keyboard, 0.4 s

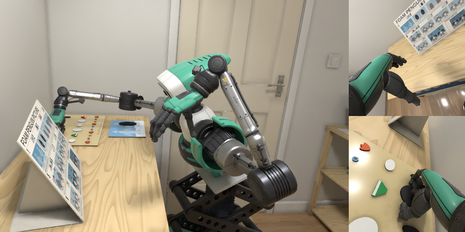R -530 556 1335, 0 100 0, -3 0 -100, 34, tips 15 13 109, 15 80 110, 7 44 74, -10 41 66, -22 39 59. L 18 289 762, -1 100 0, 95 1 31, 96, tips 15 12 123, 21 -106 124, 4 -106 125, -13 -107 122, -28 -104 102. Base. Camera 561, 2 29 96, 100 -7 0

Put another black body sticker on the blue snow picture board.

R> x21 thumb 2 12 -3 index 2 -11 -3
